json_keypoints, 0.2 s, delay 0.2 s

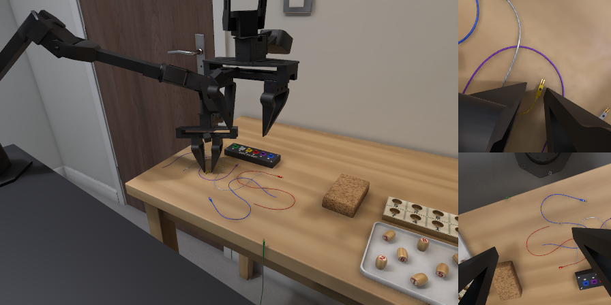R 339 -104 202, -2 -4 -100, -2 100 -4, 66. L 431 79 13, -19 -15 -97, -48 88 -4, 17. Camera -28 -357 383, 69 55 -46, 61 -79 -2
{"right": {"points": [341.3, -99.8, 322.1, 340.3, -147.3, 203.8, 338.4, -61.4, 200.6]}, "left": {"points": [454.2, 97.1, 129.3, 422.5, 95.1, 12.1, 440.2, 62.8, 13.7]}}

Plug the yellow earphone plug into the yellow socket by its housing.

{"left": {"points": [460.5, 101.4, 134.0, 421.9, 93.8, 19.2, 439.0, 61.2, 21.5]}}
